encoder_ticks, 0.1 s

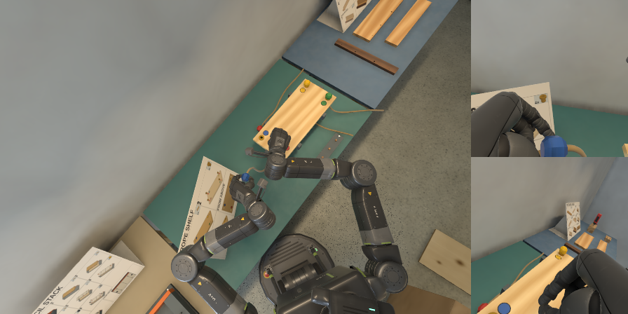R joints 94 20 -75 85 33 -105 101, 623 -131 1170, 41 -2 -91, 62 -73 29, 0, tips 14 41 123, 19 52 126, 7 44 68, -10 41 61, -21 40 55. L joints 100 25 -75 112 50 -105 138, 512 46 1200, 49 -41 -77, -65 -76 0, 13, tips 16 -27 124, 15 -65 125, 7 -45 62, -10 -43 56, -22 -42 51. Torso joints 331. Base. Camera 261 65 2162, 34 -2 -94, -42 -90 -13
3115,2281,1191,3018,2419,849,3198,0,14,41,123,19,52,126,7,44,68,-10,41,61,-21,40,55,3182,2333,1189,3317,2618,852,3620,13,16,-27,124,15,-65,125,7,-45,62,-10,-43,56,-22,-42,51,331,0,0,2048

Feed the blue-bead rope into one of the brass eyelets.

3115,2280,1191,3015,2421,849,3196,0,15,44,122,19,50,125,7,44,68,-10,41,60,-21,41,55,3182,2333,1190,3316,2619,851,3619,0,18,-53,115,20,-40,115,7,-45,63,-11,-43,56,-21,-41,51,331,0,0,2048
